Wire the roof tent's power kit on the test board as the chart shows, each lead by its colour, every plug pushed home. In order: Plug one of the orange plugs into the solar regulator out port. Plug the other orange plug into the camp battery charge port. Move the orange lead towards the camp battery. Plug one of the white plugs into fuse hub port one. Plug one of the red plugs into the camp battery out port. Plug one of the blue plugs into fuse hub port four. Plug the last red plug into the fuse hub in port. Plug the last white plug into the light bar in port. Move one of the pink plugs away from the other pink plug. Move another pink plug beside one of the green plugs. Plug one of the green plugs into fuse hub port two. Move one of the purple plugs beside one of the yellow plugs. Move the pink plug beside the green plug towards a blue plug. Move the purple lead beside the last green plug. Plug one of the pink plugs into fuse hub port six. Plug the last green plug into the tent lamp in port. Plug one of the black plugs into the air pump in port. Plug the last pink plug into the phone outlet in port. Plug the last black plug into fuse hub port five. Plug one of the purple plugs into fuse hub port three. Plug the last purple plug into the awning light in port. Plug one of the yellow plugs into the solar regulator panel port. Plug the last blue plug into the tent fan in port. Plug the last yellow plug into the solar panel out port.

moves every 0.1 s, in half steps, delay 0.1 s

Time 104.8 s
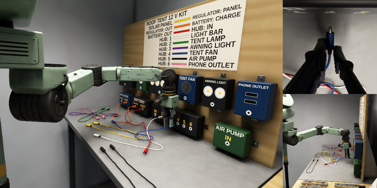C509 R541571460510599507557500418011e444514458

hold
hold
R506500505494500508500
R511498509489500514500
R516500512
R515502510501500502500
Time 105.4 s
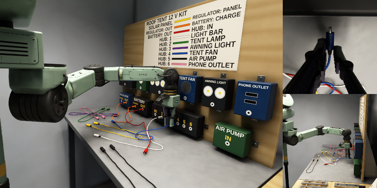C509 R542571461505600503557499418011e448514457

R513502509505500496500
R513500509505500494500
R512500507506500492500
R511500507507500489500
R513496509507500489500
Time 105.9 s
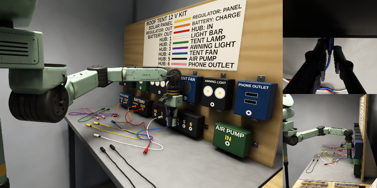C509 R545571464507600506557500418011e450515457

R515494510505500490500
R515494510505500490500
R515494510
hold
hold
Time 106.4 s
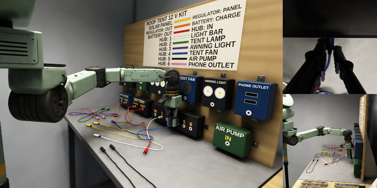C509 R545571464510599507557500418011e449515457

R507496504e492490500
R500496500
R498496499
R499494498
hold
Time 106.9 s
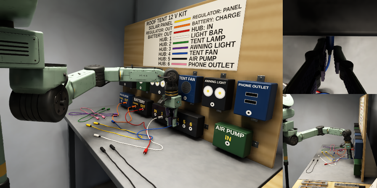C509 R545571464513599509557500418011e447514457

R502494499
R502494501
R505496503
R507496504
R510496505
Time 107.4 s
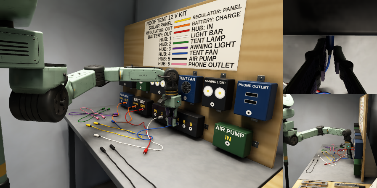C509 R545571464512599508557500418011e448514457

R512496507
R515498508
R513498509
hold
hold
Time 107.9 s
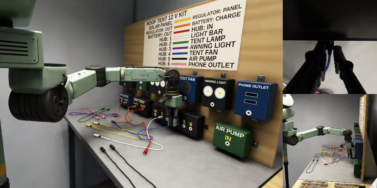C509 R546571464511599508557500418011e449514457

R505498503501500498500
R500500500500500500512
R498500501
hold
R498500501
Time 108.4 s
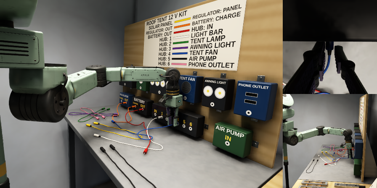C509 R546571464511599508557500418023e449514457

hold
hold
R498498499
R489486493501500498500
R479472485503502495500
R457466469503510497500e451478502
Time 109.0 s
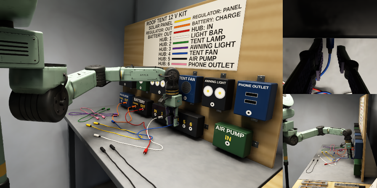C509 R545570464512599508557500418023e448514457

R437470456500522500530e436480502
R438480454499542502500e436492502
R451490460499560502500e449508503
R464498463499568502500e461518503
R471502465499570502500e476520503
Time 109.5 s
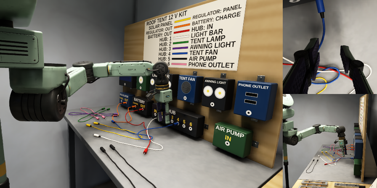C509 R533563454515599506533501406039e434511458

R475504466499568502500e482522503
R477506465499568502500e484520503
R478506467499568502500e486518502
R478506469501568502500e494518502
R480506466501570502500e494518502
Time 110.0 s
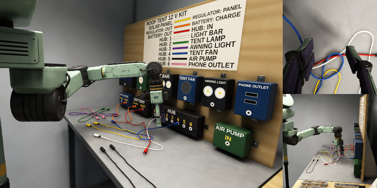C509 R526564446514599496473500404053e428516458

R481506466501568502500e499520502
R481506466498568501500e501518502
R482506468501568502500e501514502
R481508466501570502500e509516502
R483508465501568502500e507514502
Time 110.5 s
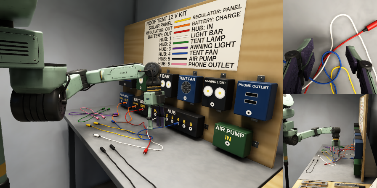C509 R521566437509599490422500437053e428521459

R481508464500568500500
R480510462500568500500
R480510462501566502500
R480510460502566501500e513508502
R480510460502558499500e509504502
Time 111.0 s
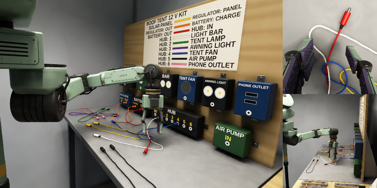C509 R516568428501599487400500493053e430525459

R481508464500548500500
R485508471498530501500
R489506478500514500500
R494504485
hold
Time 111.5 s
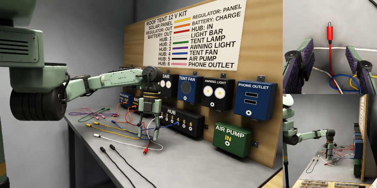C509 R511570419497599489404500529053e431527459

hold
hold
R499508496498498501470
R498520492
R497536490500496500500
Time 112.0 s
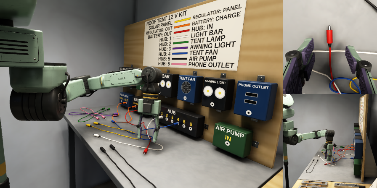C509 R511572418497599488404500528046e431529459

R500544492500496500500
R500542494500496500500e498516499
R499534498
R498524501
R500514500
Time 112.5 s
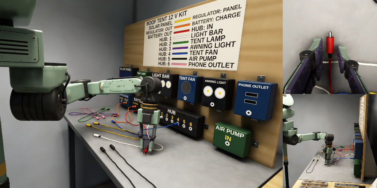C509 R511582416497599488403500526023e431533459

R501506504
R502502508
R503502510
R502502508
R502502506
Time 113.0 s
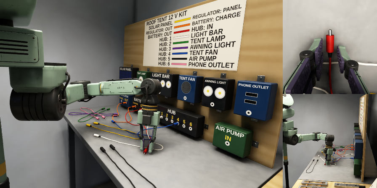C509 R511582418497599488403500526023e430533459

hold
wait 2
R501502502500500500476
hold
R500502500
hold
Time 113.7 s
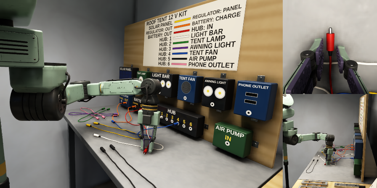C509 R512582418497599488403501526019e430534459

hold
hold
hold
hold
R500484500
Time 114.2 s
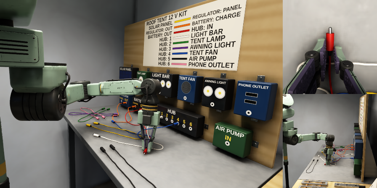C509 R511582418497599488403500526011e430534459

R500462500500498500500
R499434504500482500500e501460502
R498418509501462502500e492448502
R496414522501446502500e479446498
R494424537498440501500e470454496
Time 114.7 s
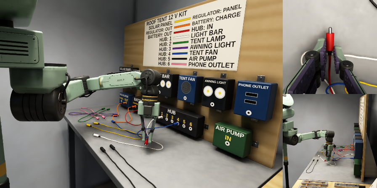C509 R511568419499599488400500508011e429524459

R489446553498438501500e457466494
R488466566500438500500e452474493
R486486571500436500500e453484491
R488492572500438500500
R486496573501436502500
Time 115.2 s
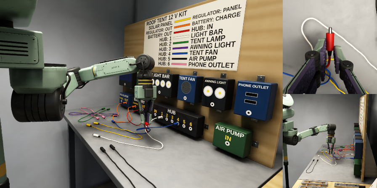C509 R509558433505599488409500459011e420518458

R486500571502436501500
R487504569502438499500e468490491
R487506569500436500500e468488491
R487506569500436500500e474486491
R488506570502436499500
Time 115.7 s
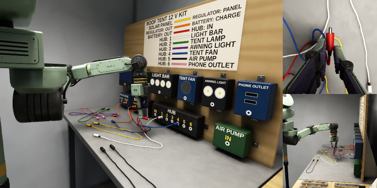C509 R505558453510599493451499413011e409515455

R488506570502438499500
R488508570500438500500
R488510572500438500500e493490496
R491510576502438501500e497486497
R495512581502436501500e506490500
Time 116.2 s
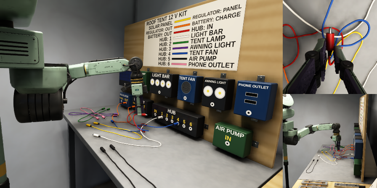C509 R502560472512599500505499400011e407513454

R503516580502438499500e518496505
R518524582500440500500e536500510
R535530577500446500500e552504514
R549534567502464499500
R553534551504484499500
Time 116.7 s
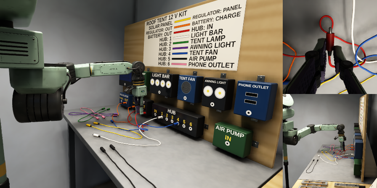C509 R505565490510599505551499414011e414513456

R543528533
R530516518502500499500
R515506508
R505502503
hold
